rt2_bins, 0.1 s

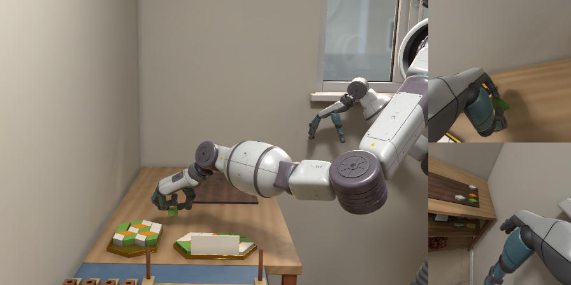R 528 -315 1004, 0 0 -100, 100 0 0, 119, tips 21 -14 152, 30 130 154, 6 130 155. L 705 537 874, 24 -28 -93, -75 -66 0, 12, tips 24 -35 133, 26 -80 135, 9 -55 79. Base. Camera -196 1636 1384, 55 -81 -20, -83 -56 1

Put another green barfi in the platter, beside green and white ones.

0 128 128 128 128 128 128 0 128 128 128 128 128 128 128 128 128 120 150 128 127 128 124 255 128 128 128 128 128 128 128 128 128 128 128 128
